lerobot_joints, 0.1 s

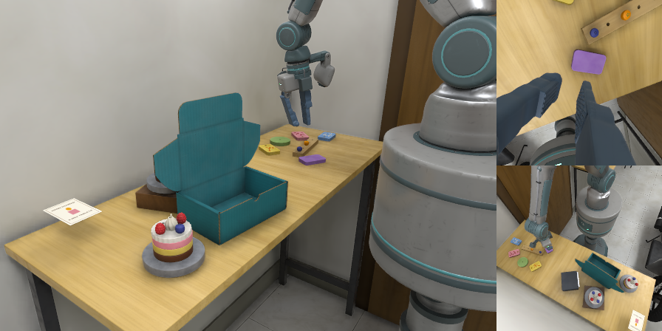R joints 1 33 118 -17 35 -145, 482 -48 142, -9 -17 -98, -35 -92 19, 24. Torso joints 248. Camera -242 799 434, 70 -61 -37, -65 -76 1
{"j1.pos": 0.6, "j2.pos": 32.7, "j3.pos": 117.9, "j4.pos": -17.4, "j5.pos": 35.4, "j6.pos": -144.7, "grip.pos": 27, "t1.pos": 248.4}

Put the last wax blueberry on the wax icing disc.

{"j1.pos": 4.4, "j2.pos": 39.8, "j3.pos": 111.2, "j4.pos": -18.5, "j5.pos": 34.6, "j6.pos": -144.9, "grip.pos": 27, "t1.pos": 248.3}
